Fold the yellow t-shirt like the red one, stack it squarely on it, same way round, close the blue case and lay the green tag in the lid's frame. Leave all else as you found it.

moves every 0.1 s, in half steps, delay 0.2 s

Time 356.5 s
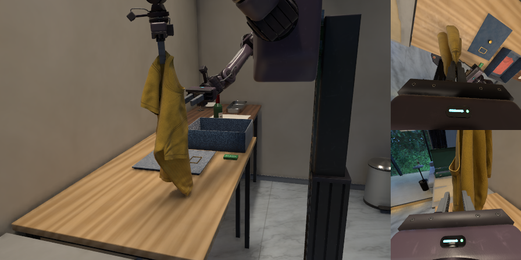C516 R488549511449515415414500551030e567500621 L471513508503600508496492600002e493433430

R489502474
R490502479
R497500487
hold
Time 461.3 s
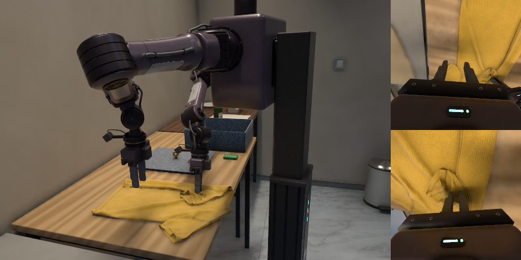C516 R496635506492597477522524594013e506534590 L452603463500600501526499597039e460506395

R495500484 L530504472505500498500
R493500483 L529506474505500498500
R489498481 L527508473505500498500
R488498480 L527508473505500498500
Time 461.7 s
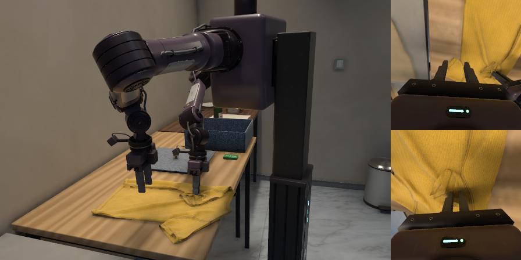C516 R494635503493597477522524594013e505536587 L458605457501600505526495597039e471506387

R489500481 L527510473505500498500
R490500479 L527512473505500498500
R490498479 L528512476505500498500
R490498479 L528512476505500498500e551496483
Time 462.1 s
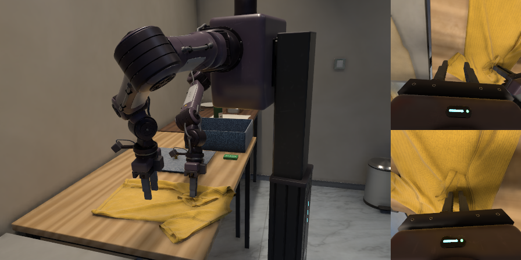C516 R491635498493597477522524594013e503537583 L463607451503600509525490596039e482504381

R488500483 L525514477505500498500e547498486
R490498484 L524516479505500498500e541496489
R492498485 L526518480505500498500
R494500486 L525518481505500498500
